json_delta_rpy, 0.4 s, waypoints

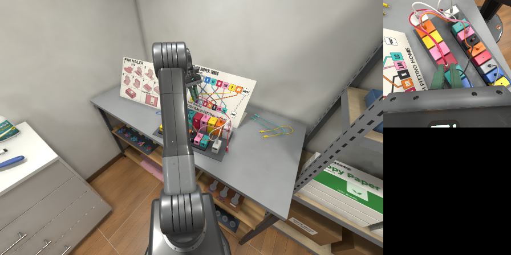R 623 -119 198, -46 -23 -86, -48 88 2, 11. Base. Head -7 44. Camera -86 -10 672, 71 -9 -70, -12 -99 0

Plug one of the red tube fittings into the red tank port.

{"arm": {"position": {"x": -8.6, "y": 0.7, "z": -44.3}, "rotation": {"roll": -5.2, "pitch": 7.7, "yaw": -1.6}, "grip": 0.00}, "base": {"forward": -0.3, "left": -0.1, "turn_left": 0.0}}
